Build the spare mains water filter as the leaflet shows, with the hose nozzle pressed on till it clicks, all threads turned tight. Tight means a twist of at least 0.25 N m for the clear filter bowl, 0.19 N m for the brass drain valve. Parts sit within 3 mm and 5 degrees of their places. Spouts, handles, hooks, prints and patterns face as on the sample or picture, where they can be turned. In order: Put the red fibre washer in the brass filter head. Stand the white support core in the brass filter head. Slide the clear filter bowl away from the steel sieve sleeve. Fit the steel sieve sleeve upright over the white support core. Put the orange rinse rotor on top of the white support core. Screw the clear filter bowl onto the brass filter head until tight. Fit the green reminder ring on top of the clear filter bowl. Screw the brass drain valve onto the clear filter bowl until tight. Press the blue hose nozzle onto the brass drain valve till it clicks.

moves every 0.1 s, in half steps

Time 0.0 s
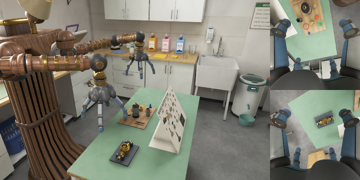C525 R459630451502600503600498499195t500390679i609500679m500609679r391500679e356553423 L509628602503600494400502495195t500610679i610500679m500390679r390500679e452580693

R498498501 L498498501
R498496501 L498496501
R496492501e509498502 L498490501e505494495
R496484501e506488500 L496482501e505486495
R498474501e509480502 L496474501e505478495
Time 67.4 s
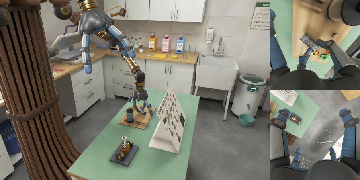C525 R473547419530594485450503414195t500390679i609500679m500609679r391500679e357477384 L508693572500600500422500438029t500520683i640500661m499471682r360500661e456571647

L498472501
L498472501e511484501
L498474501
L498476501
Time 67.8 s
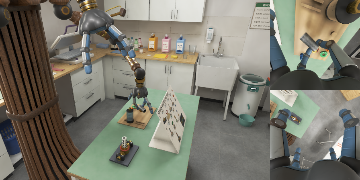C525 R473547419530594485450503414195t500390679i609500679m500609679r391500679e357477384 L508688572500600500422500438029t500520683i640500661m499471682r360500661e457568649

L498476501
L499484502
L499494502
hold
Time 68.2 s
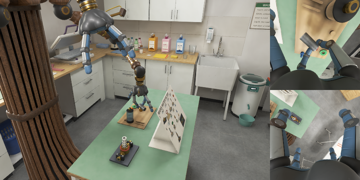C525 R473547419530594485450503414195t500390679i609500679m500609679r391500679e357477384 L508685572500600500422500438029t500520683i640500661m499471682r360500661e457567650

hold
L499502498m500503499
L501506496
L501510496
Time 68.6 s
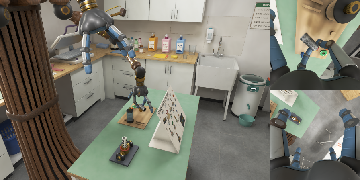C525 R473547419530594485450503414195t500390679i609500679m500609679r391500679e357477384 L508686572500600500421500438029t500520683i640500661m499471682r360500661e457567649

L503510495
L501508496
L501508496
hold
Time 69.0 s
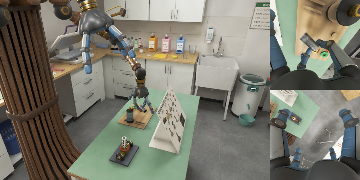C525 R473547419530594485450503414195t500390679i609500679m500609679r391500679e357477384 L509688571500600500422500438029t500520683i640500661m499471682r360500661e457568647

hold
hold
Lt500501500m501499500
hold
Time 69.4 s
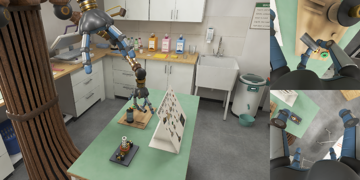C525 R473547419530594485450503414195t500390679i609500679m500609679r391500679e357477384 L509688570500600500422500438030t500520683i640500661m499471682r360500661e457569647

Lt500501500
Lt500501500
Lt500501500
Lt500501500
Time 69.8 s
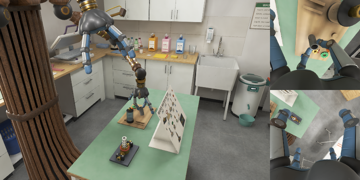C525 R473547419530594485450503414195t500390679i609500679m500609679r391500679e357477384 L509688570500600500422500438032t500521683i640500661m500470682r360500661e457569647

Lt500500499
Lt500496499
Lt500496499
Lt500496498
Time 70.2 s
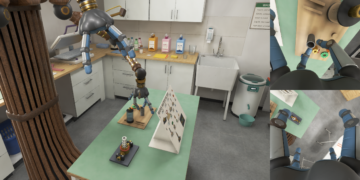C525 R473547419530594485450503414195t500390679i609500679m500609679r391500679e357477384 L509688570500600500422500438029t500519682i640500661m500470682r360500661e457569647

Lt500496498
Lt500496498
hold
Lt500497499
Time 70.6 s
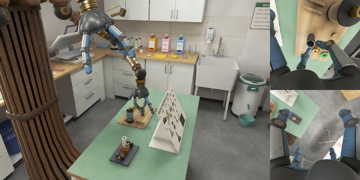C525 R473547419530594485450503414195t500390679i609500679m500609679r391500679e357477384 L509688570500600500422500438025t500515680i640500661m500470682r360500661e457569647

Lt500505500i484500511m500498497r516500511
L498486501t500518499i462500518r538500518
L498468501t500518499i460500516r540500516e511482503
L502464499i470500509r530500509
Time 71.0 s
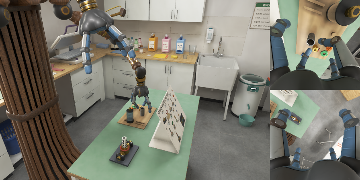C525 R473547419530594485450503414195t500390679i609500679m500609679r391500679e357477384 L509684570500600500422500438042t500530679i604500677m500468679r396500678e458567648

L507470496i481500503r518500503
L514482492i485500501r514500501
L518492489i487500500r512500500
L512498491i488500500r511500500
